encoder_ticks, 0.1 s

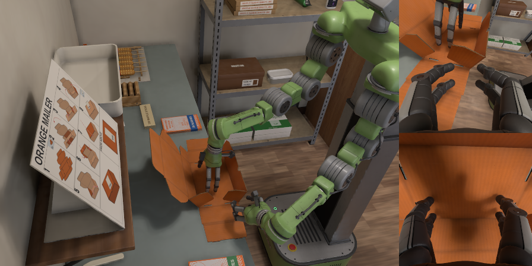R joints -26 26 48 23 33 -109 -30, 612 57 814, 14 3 -99, -3 100 2, 118, tips 19 -68 148, 18 66 149, -18 70 148, -18 -70 147. L joints 32 -5 66 30 106 -137 42, 514 237 839, 17 -81 -56, -98 -22 2, 42, tips 18 29 147, 18 -29 146, -18 -29 146, -18 29 147. Torso joints 640. Base. Camera 856 990 1889, -16 -74 -66, -98 19 3
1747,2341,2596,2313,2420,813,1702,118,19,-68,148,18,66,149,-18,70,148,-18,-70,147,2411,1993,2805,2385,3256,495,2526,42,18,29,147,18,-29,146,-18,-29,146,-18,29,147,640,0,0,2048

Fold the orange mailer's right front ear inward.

1830,2223,2688,2396,2512,767,1775,65,19,-41,151,18,26,151,-18,27,152,-18,-27,151,2389,1978,2834,2448,3197,493,2603,50,18,35,147,18,-34,146,-18,-34,146,-18,35,147,644,0,0,2048
